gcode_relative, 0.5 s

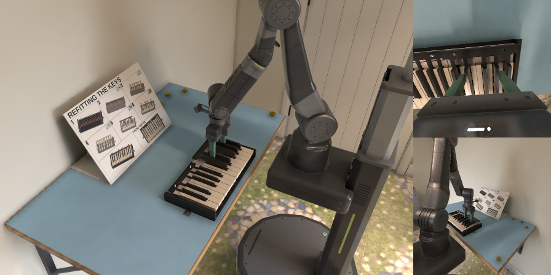R 373 114 75, -1 0 -100, -1 -100 0, 76. Base. Camera -75 1109 1004, 35 -70 -63, -89 -45 1

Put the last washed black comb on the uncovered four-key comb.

G91 G1 X-0.9 Y0.1 Z-15.0 A0.1 B-0.3 C0.0 S66.8
